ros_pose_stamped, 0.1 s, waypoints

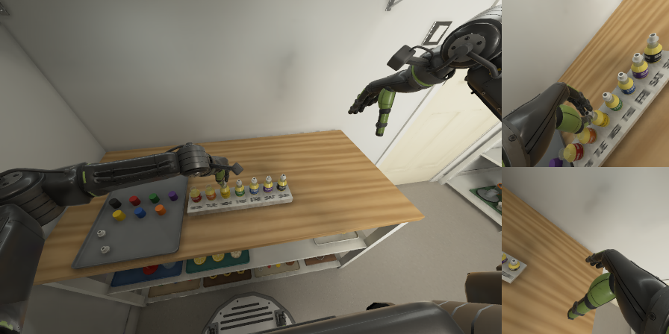R 470 -392 1119, 0 0 -100, 100 0 0, 96, tips 15 -12 123, 21 106 124, 4 106 125, -13 107 122, -28 104 102. L 502 28 892, 0 0 -100, -94 34 0, 4, tips 15 -38 124, 24 -57 125, 6 -56 125, -10 -43 56, -22 -42 51. Base. Camera 104 -14 1359, 69 -11 -71, -15 -99 0
right_pose: {position: {x: 0.4701, y: -0.3925, z: 1.1188}, orientation: {x: -0.707, y: -0.707, z: 0.000, w: 0.002}}
right_gripper: {position: 0.0960}
right_thumb: {thumb_x: 0.0150, thumb_y: -0.0120, thumb_z: 0.1231}
right_index: {index_x: 0.0211, index_y: 0.1056, index_z: 0.1242}
right_middle: {middle_x: 0.0040, middle_y: 0.1063, middle_z: 0.1253}
right_ring: {ring_x: -0.0125, ring_y: 0.1067, ring_z: 0.1216}
right_little: {little_x: -0.0281, little_y: 0.1044, little_z: 0.1022}
left_pose: {position: {x: 0.5020, y: 0.0276, z: 0.8922}, orientation: {x: -0.574, y: 0.819, z: -0.001, w: 0.000}}
left_gripper: {position: 0.0039}
left_thumb: {thumb_x: 0.0150, thumb_y: -0.0378, thumb_z: 0.1241}
left_index: {index_x: 0.0238, index_y: -0.0572, index_z: 0.1253}
left_middle: {middle_x: 0.0058, middle_y: -0.0563, middle_z: 0.1245}
left_ring: {ring_x: -0.0097, ring_y: -0.0429, ring_z: 0.0564}
left_little: {little_x: -0.0221, little_y: -0.0418, little_z: 0.0511}
base: {forward: 0.0000, left: 0.0000, turn_left: 0.000}

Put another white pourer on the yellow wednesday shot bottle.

right_pose: {position: {x: 0.4689, y: -0.3925, z: 1.1195}, orientation: {x: -0.707, y: -0.707, z: 0.001, w: 0.000}}
left_pose: {position: {x: 0.5015, y: 0.0276, z: 0.8959}, orientation: {x: -0.571, y: 0.821, z: 0.000, w: 0.003}}
left_gripper: {position: 0.0000}
left_thumb: {thumb_x: 0.0149, thumb_y: -0.0405, thumb_z: 0.1231}
left_index: {index_x: 0.0228, index_y: -0.0542, index_z: 0.1243}
left_middle: {middle_x: 0.0059, middle_y: -0.0553, middle_z: 0.1235}
left_ring: {ring_x: -0.0097, ring_y: -0.0419, ring_z: 0.0583}
left_little: {little_x: -0.0215, little_y: -0.0410, little_z: 0.0525}
base: {forward: -0.0001, left: -0.0002, turn_left: 0.000}
